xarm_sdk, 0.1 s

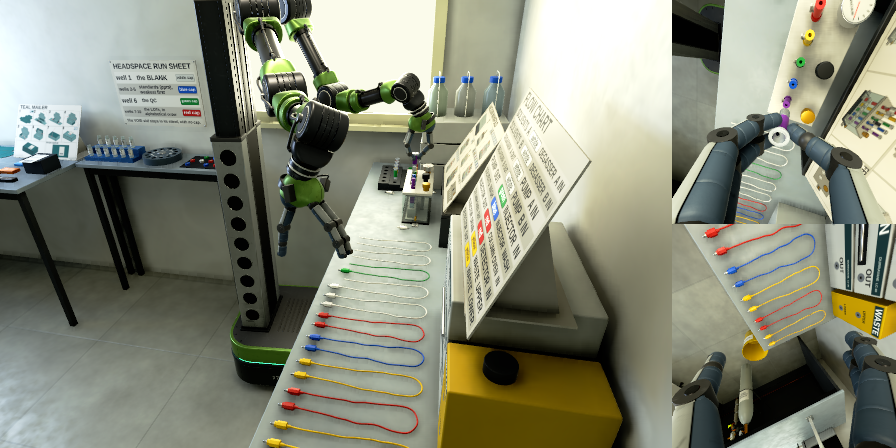R 342 -879 322, 17 -27 -95, 91 -33 26, 126, tips 0 -75 146, 12 74 147, -12 74 147. L 567 -117 252, -10 -2 -99, 99 12 -10, 4, tips 0 11 145, 12 -11 146, -12 -10 147. Base. Camera 499 -1583 757, -13 87 -47, 99 13 -3
right.set_servo_cartesian([341.7, -879.1, 321.8, 164.9, 10.9, 67.1])
right.set_gripper_position(850)
right.move_thumb(0.0, -74.8, 145.6)
right.move_index(11.5, 73.6, 146.7)
right.move_middle(-11.5, 73.6, 146.7)
left.set_servo_cartesian([566.6, -116.6, 251.5, -174.0, 0.3, 96.9])
left.set_gripper_position(27)
left.move_thumb(0.0, 10.7, 145.0)
left.move_index(11.5, -10.6, 145.9)
left.move_middle(-11.5, -10.2, 146.7)
base.move(0.0, 0.0, 0.0)

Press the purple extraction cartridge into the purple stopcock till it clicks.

right.set_servo_cartesian([341.6, -878.9, 322.2, 164.9, 10.9, 67.1])
left.set_servo_cartesian([565.9, -111.0, 240.7, -174.4, 1.3, 97.1])
left.set_gripper_position(0)
left.move_thumb(0.0, 4.1, 142.2)
left.move_index(11.5, -5.6, 143.9)
left.move_middle(-11.5, -3.0, 143.9)
base.move(-0.1, -0.1, 0.0)
